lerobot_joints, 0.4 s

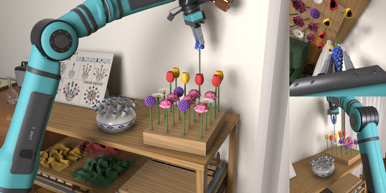R joints -51 19 61 -7 83 24, 607 635 362, 26 13 -96, -45 89 0, 31. Base. Camera 740 -611 570, -28 90 -34, 96 28 -6
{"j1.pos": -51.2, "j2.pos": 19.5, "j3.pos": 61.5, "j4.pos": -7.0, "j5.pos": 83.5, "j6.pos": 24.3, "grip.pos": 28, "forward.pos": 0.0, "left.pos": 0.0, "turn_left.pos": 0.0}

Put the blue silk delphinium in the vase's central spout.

{"j1.pos": -54.8, "j2.pos": 17.7, "j3.pos": 52.8, "j4.pos": -7.6, "j5.pos": 94.1, "j6.pos": 25.1, "grip.pos": 0, "forward.pos": 0.2, "left.pos": -0.1, "turn_left.pos": 0.0}
